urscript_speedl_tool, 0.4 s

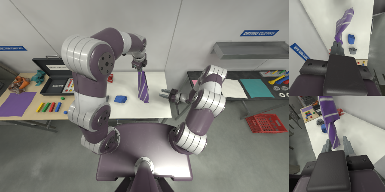R 147 692 428, -85 31 43, 45 0 89, 40. L -31 476 480, -1 97 24, -46 21 -86, 2. Base. Head 0 60. Camera 1763, 0 87 50, 100 0 0

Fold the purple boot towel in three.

speedl(in_tool([-0.001, -0.003, -0.002, -0.03, 0.00, 0.01]), a=5) # right
rq_move(146) # right
speedl(in_tool([0.001, 0.001, 0.000, 0.00, 0.01, -0.05]), a=5) # left
rq_move(247) # left
set_base([0.000, 0.000, 0.000])
set_head([0.00, 0.00])
